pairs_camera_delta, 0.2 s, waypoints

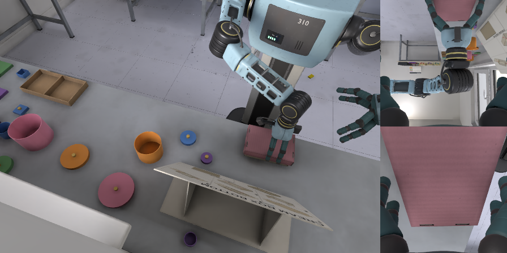R 319 61 833, 4 56 83, 28 -80 53, 112, tips 19 -74 127, 19 76 126, -19 75 126, -19 -73 127. L 448 -38 667, -76 11 65, -34 78 -53, 112, tips 19 84 120, 19 -83 120, -19 -83 120, -19 83 121. Base. Camera 781, -1 -57 -82

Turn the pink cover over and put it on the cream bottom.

R: position x=+2 y=-28 z=-32 rotation rx=-0.5 ry=+0.1 rz=-0.1 thumb thumb_x=+0 thumb_y=-9 thumb_z=-6 index index_x=+0 index_y=+8 index_z=-6 middle middle_x=+0 middle_y=+10 middle_z=-7 ring ring_x=+0 ring_y=-11 ring_z=-7 | L: position x=+0 y=+0 z=+0 index index_x=+0 index_y=+0 index_z=-1 middle middle_x=+0 middle_y=-1 middle_z=-1 ring ring_x=+0 ring_y=+0 ring_z=+0 | base forward=+0 left=+1 turn_left=+0.0
